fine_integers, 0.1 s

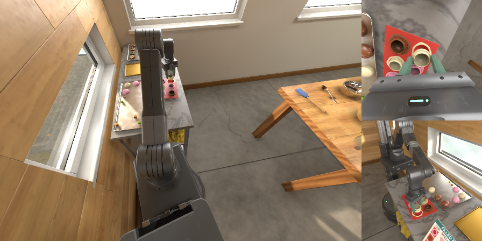R 717 -264 71, 0 0 -100, 16 -99 0, 50. Base. Camera -101 -28 692, 52 -21 -83, -37 -93 0
71650,-26421,7116,-31289,-2454,-19,4952,0,0,0

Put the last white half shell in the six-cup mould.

71553,-26421,6715,-31297,-2454,-16,4569,-5,-8,0
